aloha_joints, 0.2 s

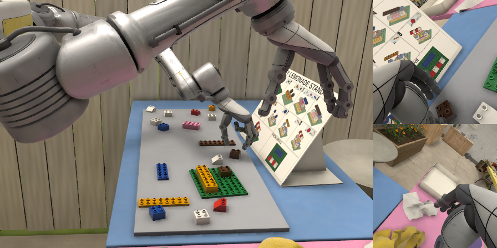R joints 62 73 -31 82 -107 81 -161, 690 -400 350, 0 0 -100, 100 0 0, 104, tips 9 -10 133, 25 112 135, 7 113 135, -11 113 131. L joints 72 52 -92 100 43 -43 66, 712 138 62, 0 0 -100, -92 39 0, 42, tips 14 -22 134, 26 -80 135, 7 -80 135, -11 -43 71. Torso joints 695. Base. Camera 447 -998 538, 9 94 -34, 100 -8 2
[1.258, 0.900, -1.602, 1.752, 0.747, -0.746, 1.146, 0.40, 0.014, -0.022, 0.134, 0.026, -0.080, 0.135, 0.007, -0.080, 0.135, -0.011, -0.043, 0.071, 1.088, 1.275, -0.547, 1.435, -1.863, 1.416, -2.810, 1.00, 0.009, -0.010, 0.133, 0.025, 0.112, 0.135, 0.007, 0.113, 0.135, -0.011, 0.113, 0.131, 0.695, 0.000, 0.000, 0.000]

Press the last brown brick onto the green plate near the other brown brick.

[1.258, 0.900, -1.602, 1.751, 0.747, -0.746, 1.146, 0.40, 0.014, -0.021, 0.134, 0.026, -0.080, 0.135, 0.007, -0.080, 0.135, -0.011, -0.043, 0.071, 1.088, 1.275, -0.547, 1.435, -1.863, 1.416, -2.810, 1.00, 0.009, -0.010, 0.133, 0.025, 0.112, 0.135, 0.007, 0.113, 0.135, -0.011, 0.113, 0.131, 0.696, 0.000, 0.000, 0.000]
